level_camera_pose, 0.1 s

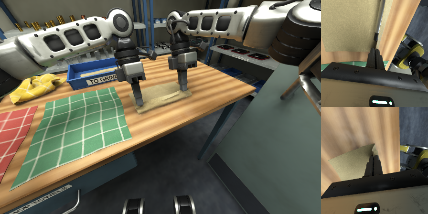R 90 233 362, 17 93 -32, 42 -36 -83, 2. L -71 233 277, 16 94 -31, 42 -35 -84, 2. Base. Head -3 43. Camera 1120, 0 68 73, 100 0 0
R523558340517593468542464417002 L482558319516594469542465416002 B500500500 E500500

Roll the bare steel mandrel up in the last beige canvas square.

R523559341517593468542464417003 L482558320516594469542465416004 E501500
